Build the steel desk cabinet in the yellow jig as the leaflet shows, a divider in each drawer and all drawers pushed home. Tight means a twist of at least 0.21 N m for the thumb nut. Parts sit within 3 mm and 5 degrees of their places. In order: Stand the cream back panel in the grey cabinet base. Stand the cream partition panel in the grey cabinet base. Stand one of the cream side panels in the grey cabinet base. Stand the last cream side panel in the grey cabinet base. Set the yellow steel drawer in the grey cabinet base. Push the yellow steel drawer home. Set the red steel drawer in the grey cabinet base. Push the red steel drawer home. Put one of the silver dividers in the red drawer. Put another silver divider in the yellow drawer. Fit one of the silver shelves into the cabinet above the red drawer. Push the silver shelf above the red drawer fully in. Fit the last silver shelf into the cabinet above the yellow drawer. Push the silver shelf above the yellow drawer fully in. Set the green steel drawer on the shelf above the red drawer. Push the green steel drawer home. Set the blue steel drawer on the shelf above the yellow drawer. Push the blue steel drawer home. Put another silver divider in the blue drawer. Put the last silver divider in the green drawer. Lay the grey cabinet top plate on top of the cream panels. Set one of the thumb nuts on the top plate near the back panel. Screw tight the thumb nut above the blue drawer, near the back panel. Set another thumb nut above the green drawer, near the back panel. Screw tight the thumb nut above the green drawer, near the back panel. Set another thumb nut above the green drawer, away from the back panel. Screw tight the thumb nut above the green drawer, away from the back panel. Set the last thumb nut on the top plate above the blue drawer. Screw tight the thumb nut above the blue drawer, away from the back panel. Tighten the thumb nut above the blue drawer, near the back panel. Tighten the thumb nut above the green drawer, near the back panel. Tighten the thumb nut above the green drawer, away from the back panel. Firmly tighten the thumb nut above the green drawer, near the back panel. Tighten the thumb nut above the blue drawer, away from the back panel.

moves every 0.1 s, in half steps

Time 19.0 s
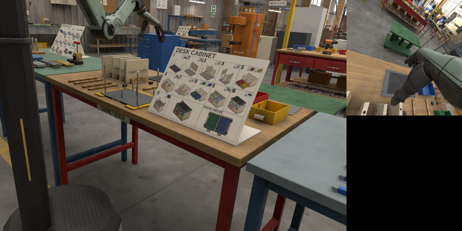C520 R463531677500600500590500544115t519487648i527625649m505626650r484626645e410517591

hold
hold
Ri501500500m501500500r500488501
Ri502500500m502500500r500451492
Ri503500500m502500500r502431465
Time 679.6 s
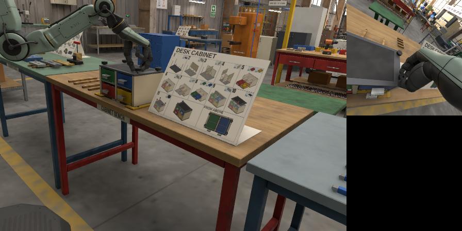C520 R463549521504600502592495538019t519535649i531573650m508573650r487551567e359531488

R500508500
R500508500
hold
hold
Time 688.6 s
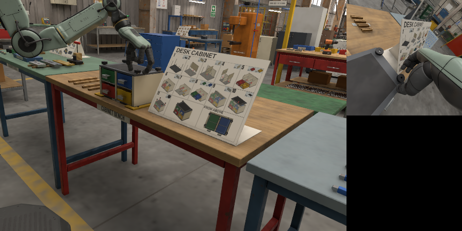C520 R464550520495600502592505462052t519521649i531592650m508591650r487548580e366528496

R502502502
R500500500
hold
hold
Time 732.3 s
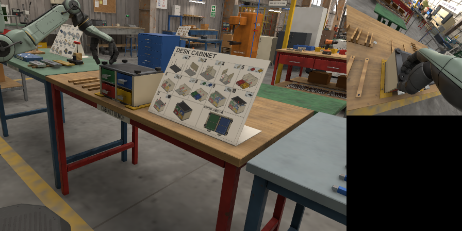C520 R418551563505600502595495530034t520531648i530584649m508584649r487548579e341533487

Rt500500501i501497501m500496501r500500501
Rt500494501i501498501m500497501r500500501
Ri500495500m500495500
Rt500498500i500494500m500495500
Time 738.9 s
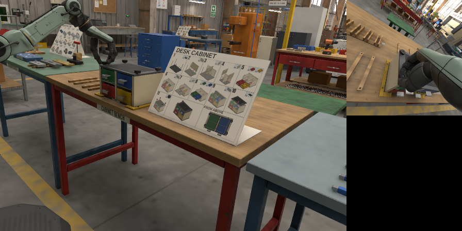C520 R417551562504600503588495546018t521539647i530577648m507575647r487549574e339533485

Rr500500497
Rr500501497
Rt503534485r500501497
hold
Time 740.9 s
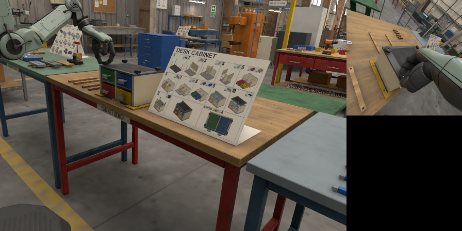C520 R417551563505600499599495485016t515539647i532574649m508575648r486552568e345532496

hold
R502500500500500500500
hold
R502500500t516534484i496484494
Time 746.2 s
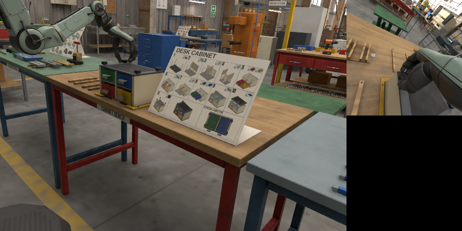C520 R438551585505600502595495530029t520533648i530582649m508581649r487549579e358528508

Rt500495501i500497501m500497501
Ri500495500m500495500
Ri500493499m500494499
Ri500494500m500495500
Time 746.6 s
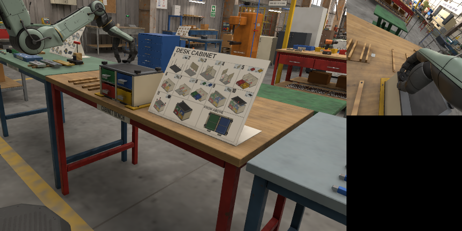C520 R438551585505600502595495530028t520529649i531575650m508575650r487548580e358528508

Ri500495500m500495500
Ri500501500m500496500
Rt501511498i499494498m500496498r500500499
Rt502527493i498486496m500490495r500500497
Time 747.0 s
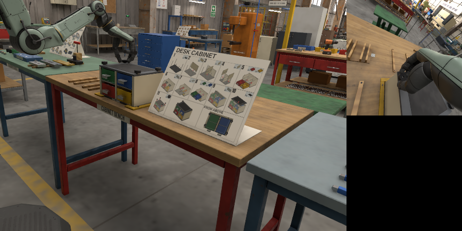C520 R439551585505600502595495530020t520534648i531573650m508572649r487548579e358528508

Rt504538486i497480492m499483491r500500496
Rt503533487m499484492r500500496
Rt503533487i497481492r500500497
Rt503531488r500500497
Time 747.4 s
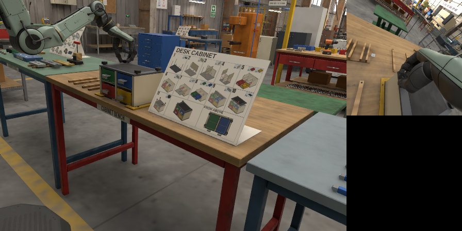C520 R438551585505600502595495530017t520536648i531572650m507572649r487548574e358528508

Rt502524491i497485494m500488494r500501497
Rt501522492i497486495m500489495r500501497
Rr500501497
R498498500500504500500t502525491i497485494m500488494r500501497
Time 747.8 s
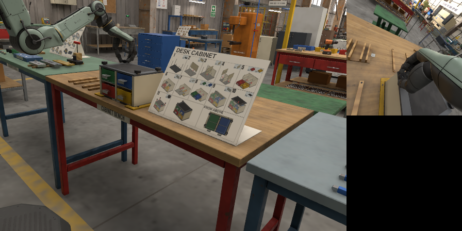C520 R439551585505600502595495530018t520535647i531572650m508572649r487550570e358528508

R498498500500526500500t502529489i497483493m499486493r500501497
R498500500500548500500t503532487i496481492m499484492r500501498
R498498500500554498500t504534486i496481492r500502499
R500498500500550498500t507534487m499482492
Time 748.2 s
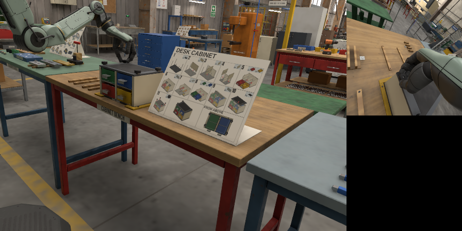C520 R438551585506600500600494497017t514537647i531571649m508574649r487552568e359526514

R500498498500546500500t510533487m499481491
R500498498498542502500
R500498498498532500500t514533487m500480490
R500498498500522500500
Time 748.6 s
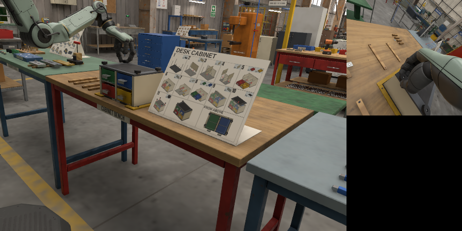C520 R439551585505600498595494470016t512536647i531569649m509574650r487552568e362523521

R497498496500512500500t515534487i496484494
hold
Rt516534486m497479489
hold
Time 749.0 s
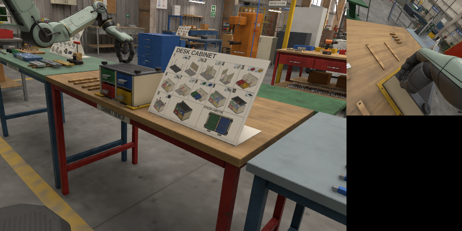C520 R439551585505600498594494467017t513536647i531570649m510574649r487552568e362522522

Rt517535486i497483493
R498498498
Rt518535486
hold
Rt513526492i496487495m497484493
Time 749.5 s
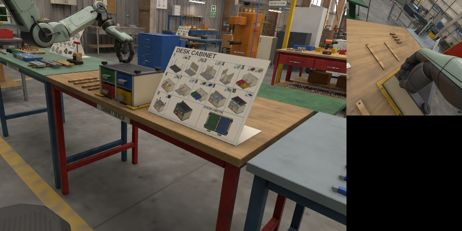C520 R439551585505600498594494467017t515536647i532570649m510574649r487552568e362522522

Rt504509498i498495499m499494498
Rt499500500i500501500m501500500
Rt500499500m501501500
hold
Rt501499499i500500499m500500499
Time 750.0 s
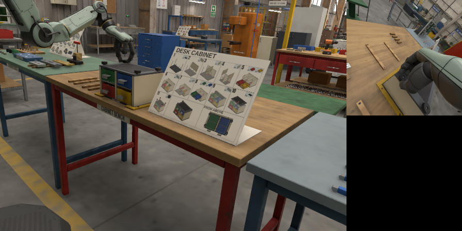C520 R438551585505600498594495467021t514534647i532572650m510576650r487552568e362522522

Rt501497499i500502499m500502499
Rt502494500i500509500m500506499r500498503
Rt503491502i500515501m499510500r500497507
Rt504492502i498514501m499509501r500497508
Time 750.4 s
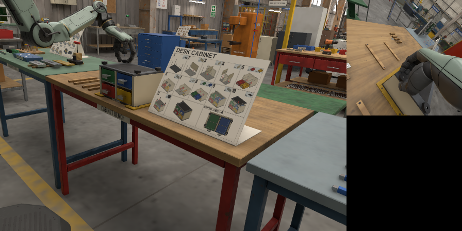C520 R438551585505600498594495467035t516528647i532581650m510583649r487550571e362522523

Rt503496501i498507500r500499507
Ri499501500m499502500r500500505
Rr500500503
hold
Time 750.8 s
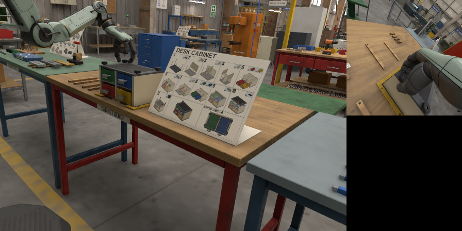C520 R438551585505600498594495467045t519524648i531588650m508588650r487549579e362522523

hold
R500496500
R502492500
R502490500
R500492500
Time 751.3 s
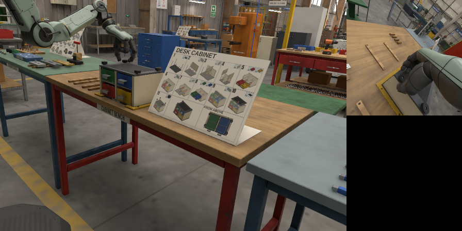C520 R439550585505600498594495467045t519524648i531588650m508588650r487549579e362522523

hold
hold
hold
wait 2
R500474498
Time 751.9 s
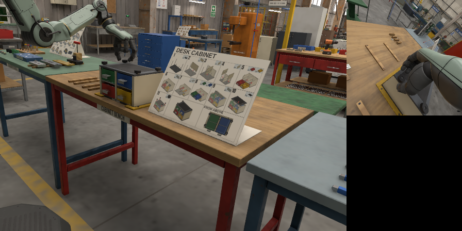C520 R438549585505600498594495467045t519524648i531588650m508588650r487549579e362522523

R502450491
R515450464500496502500
R530462433500494502500
R538478411500492500500
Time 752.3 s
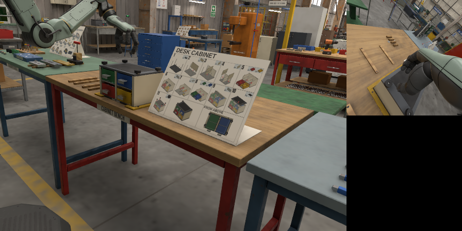C520 R443539575505600499595495470045t519524648i531588650m508588650r487549579e364522521

R540492401500490500500
R539498399500490500500
R540500401500492500500
R540502403500492498500
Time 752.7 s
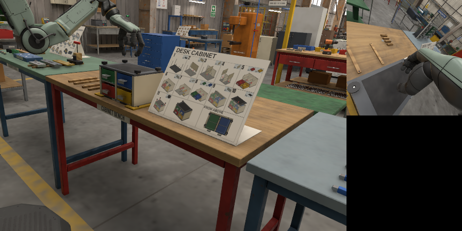C520 R452538552504600500597496477045t519524648i531588650m508588650r487549579e364527508

R540504401498492498500
R537506399498492500500
R536508401500492500500
R533520408500492498500
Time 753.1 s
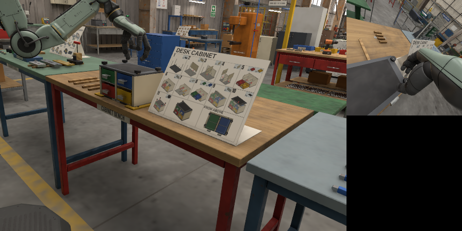C520 R460540530504600500599496484045t519524648i531588650m508588650r487549579e362529498

R527532421498492498500
R515542454
R505548485
R500530498
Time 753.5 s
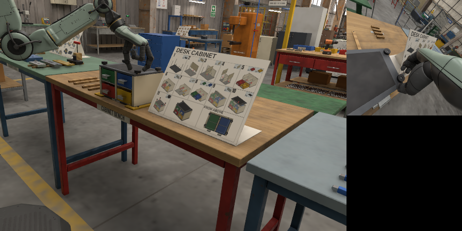C520 R463549521504600499599496487045t519524648i531588650m508588650r487549579e358530492

R498510500500500498500
hold
hold
hold
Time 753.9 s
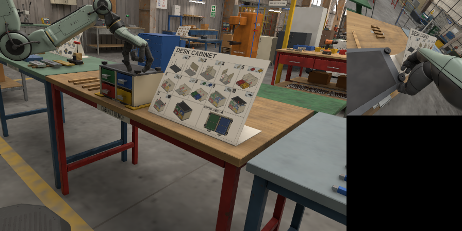C520 R463549521505600499599495487045t519524648i531588650m508588650r487549579e357531492

hold
hold
R500506500t501503500i500496500m500497500
R500514500t501504500i500498500m500498500
Rt502516497i499492498m500493498r500500498
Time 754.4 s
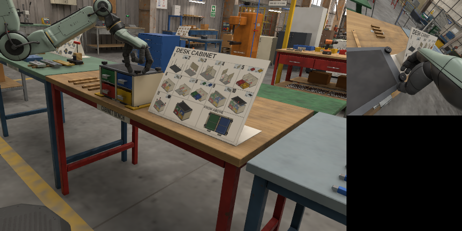C520 R463551522505600499599495487041t519526648i531585650m508586650r487549579e357531491

R500504500t500501500i500498500m500498500r500500501
Rt500501501i500497501m500496501r500500501
Rt499498502i500498501m500497501
Rt499500501i500495500m500495500
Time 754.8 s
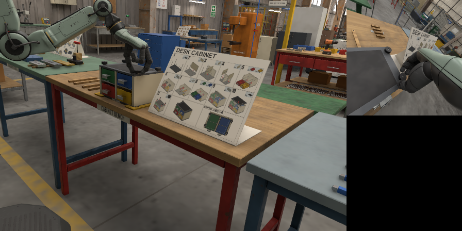C520 R463551522505600500599495487028t520533648i530580650m508580650r487549580e357531491

Rt499502501i500494500m500495500
Rt499503500i500495500m500495500
Rt499504500i500494500m500495500
Rt500505500i500499500m500499500
Rt500508498i499495498m500496498
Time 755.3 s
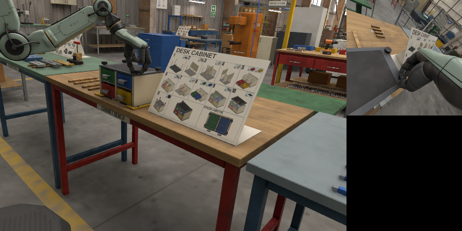C520 R463551522505600500599495487021t520535649i531575651m508576650r487549580e357531491

Rt502523492i498488496m499489495r500500497
Rt504536485i497481493m499482492r500500496
Rt505539483i497479492m499481491
Ri497479492m499481491r500500497
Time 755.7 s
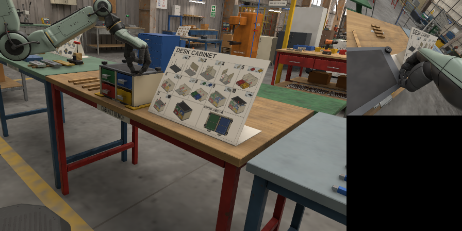C520 R463551522505600500599495487017t520538648i531574650m508574649r487549576e357531491

Rr500500497
Rr500500497
Rr500501497
hold
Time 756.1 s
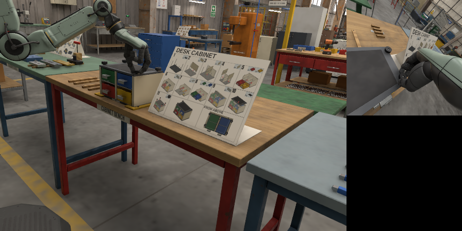C520 R463551522505600500599495487017t520538648i532573650m508574649r487549572e357531491

R502502500500504500500r500501497
R502502500500526500500
R502502500500548500500r500501497
R502502502498554500500
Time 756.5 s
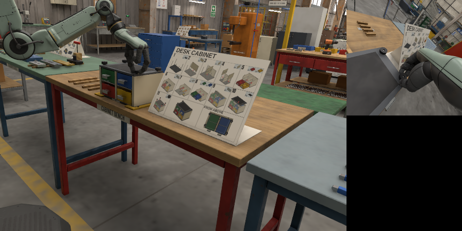C520 R463551522505600499593495464016t515538648i532572650m508575650r487551568e359530494

R502502500498550500500
R502502498500546500500t512538483m499479490r500501499
R499502496500542500500
R499500496498534500500t517538483
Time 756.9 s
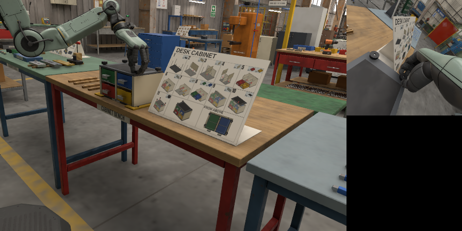C520 R463551522505600497577494436015t510539647i532570649m509576650r487552567e365528499

R499500496498524502500
R499500496500512502500t520538484m498478490
hold
Rt522538483
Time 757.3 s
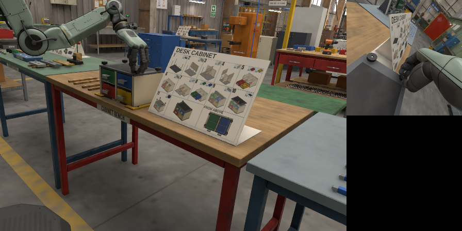C520 R463551522504600496572495431014t510540647i533570649m507575650r487552567e367527501

hold
hold
R500500498500500500500t524538482i495482492
hold
hold
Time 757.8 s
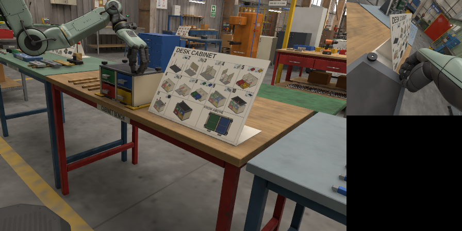C520 R463551522504600496573494432014t511540647i533570649m507575650r487552567e367527501

Rt524538482i494481492m500478489
Rt516524492i496488495m500486494
Rt503504499i499498499m499497499
Rt500499500i501500500m499500500
Ri500501500m500501500
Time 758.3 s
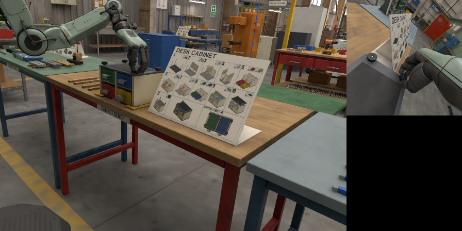C520 R463551522504600496573494432017t510538647i534571649m507577650r487552567e367527501

Rt501499500
Ri499502500m500501500
Rt502497500i500504500m500504500
Rt506492501i500510500m500507500r500498505
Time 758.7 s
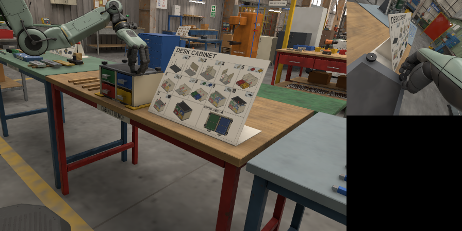C520 R463551522504600496572495431023t510536647i533575649m507580650r487552567e367527501

Rt509487502i498514500m500509500r500497508
Rt510485502m501508500r500497508
Rt509487501r500499506
Rt507490501m501501500r500500504
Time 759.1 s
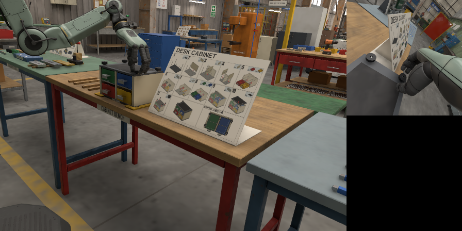C520 R463551522504600497572495431047t521522648i531588649m508589650r487548577e367527501

Rr500500503
hold
Rt501498501
Rt500499501
Rt499500501
R500504502t498501500
R500502500498502500500t498501500
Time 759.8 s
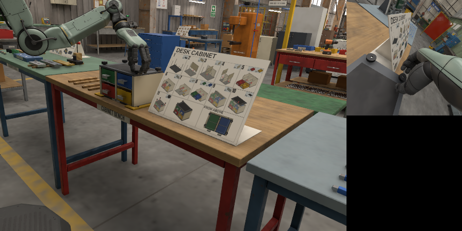C520 R463550522504600497572495431048t523521649i531588649m508588650r487548579e367527501

R500498498t497502500
R500494498500502500500
R500492498t498502499
Rt499502499
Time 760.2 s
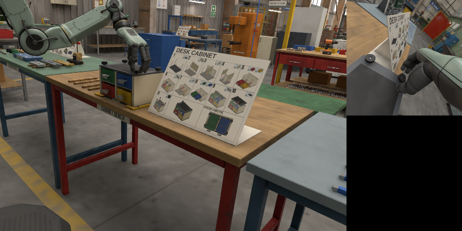C520 R463550522503600497571495430047t520523649i531588649m508588650r487548579e368527501

hold
hold
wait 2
R498472498500496500500
R493446495500490500500t500498500i499502500m500502499
